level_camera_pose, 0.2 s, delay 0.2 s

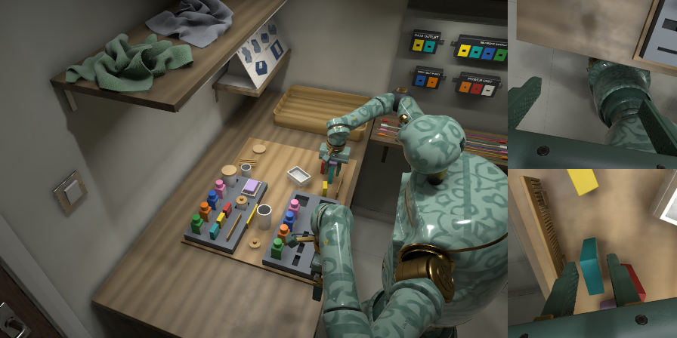R 278 996 1082, 1 100 1, -95 0 33, 33. L 148 827 513, 0 100 0, 37 0 93, 110. Base. Camera 1058, -2 67 74, 100 3 0
R570749521501600501405500533033 L537707378500600500537500593110 B500500500

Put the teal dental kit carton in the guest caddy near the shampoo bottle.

R570749521501600501405500533013
